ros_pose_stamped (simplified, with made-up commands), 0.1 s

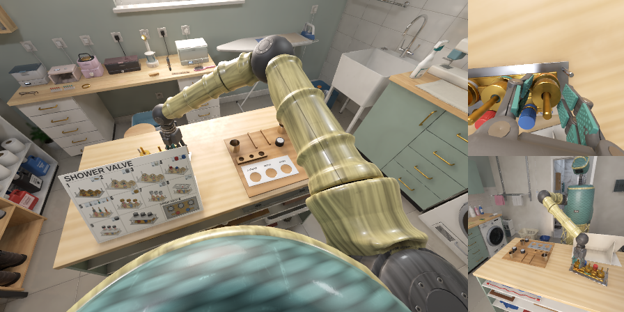R 784 93 928, 0 -1 -100, -54 -84 1, 56. Base. Head -16 50. Camera 124 -21 1615, 61 -17 -77, -27 -96 0
pose: {position: {x: 0.7837, y: 0.0932, z: 0.9277}, orientation: {x: 0.959, y: -0.283, z: 0.000, w: 0.007}}
gripper: {position: 0.0563}
base: {forward: 0.0000, left: 0.0000, turn_left: 0.000}
head: {pan: -0.277, tilt: 0.877}

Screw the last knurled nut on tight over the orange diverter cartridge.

pose: {position: {x: 0.7833, y: 0.0933, z: 0.9273}, orientation: {x: 0.993, y: -0.119, z: 0.002, w: 0.007}}
